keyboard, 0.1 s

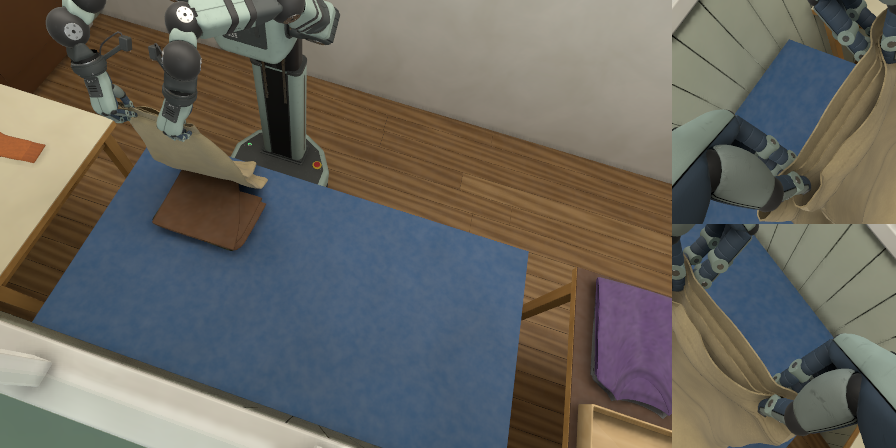R -421 754 620, 24 92 31, -4 33 -94, 0, tips 13 31 104, 18 43 106, 4 43 106, -11 39 102. L -304 754 582, 2 92 38, 50 -34 80, 0, tips 13 -30 105, 18 -42 106, 4 -42 106, -11 -39 102. Base. Camera 1175, 7 91 42, 100 -7 0

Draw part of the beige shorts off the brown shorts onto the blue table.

R> d2 r7 w6 k1 L> d2 r7 w6 k1
